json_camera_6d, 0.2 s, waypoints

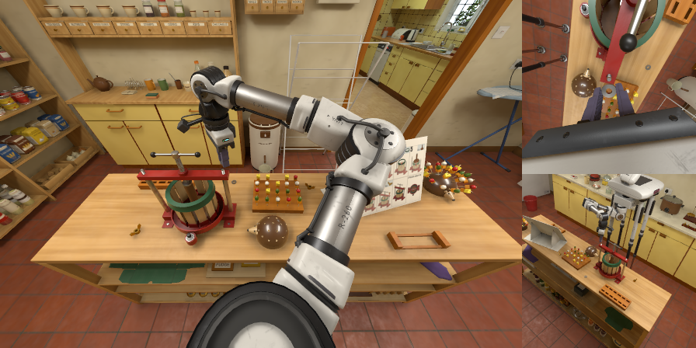R -119 -44 555, 0 72 69, -50 -60 62, 25. Base. Head 0 44. Camera 667, 0 -72 -69
{"arm": {"position": [-0.119, -0.044, 0.555], "rotation": [-0.865, 0.346, -0.363, -0.502, -0.600, 0.623], "gripper": 0.025}, "base": [0.000, 0.000, 0.000], "head": [0.000, 0.768]}

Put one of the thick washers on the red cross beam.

{"arm": {"position": [-0.119, -0.041, 0.559], "rotation": [-0.864, 0.347, -0.364, -0.503, -0.601, 0.621], "gripper": 0.000}, "base": [0.000, 0.000, 0.000], "head": [0.000, 0.768]}
